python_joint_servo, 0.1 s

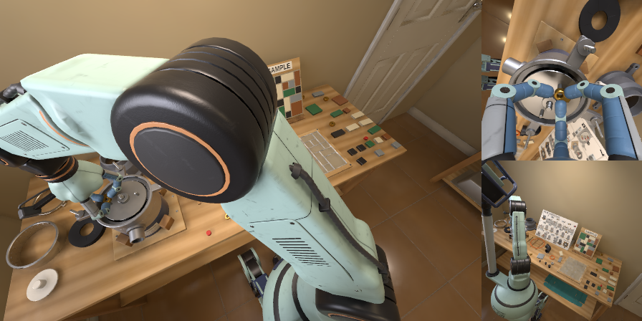R joints -50 28 79 -8 67 53, 357 421 175, 0 1 -100, 100 -2 -1, 17, tips 0 -22 131, 13 5 132, -12 5 131. Torso joints 180. Base. Camera 42 180 637, 50 -23 -83, -42 -91 0
arm.servo_j([-0.869, 0.482, 1.377, -0.147, 1.161, 0.934])
arm.gripper.move(0.017)
arm.move_thumb(0.000, -0.022, 0.131)
arm.move_index(0.013, 0.005, 0.132)
arm.move_middle(-0.012, 0.005, 0.131)
torso.move(0.180)
base.move(0.000, 0.000, 0.000)

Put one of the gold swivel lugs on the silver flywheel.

arm.servo_j([-0.868, 0.485, 1.380, -0.148, 1.155, 0.935])
arm.gripper.move(0.002)
arm.move_index(0.009, 0.005, 0.130)
arm.move_middle(-0.008, 0.005, 0.129)
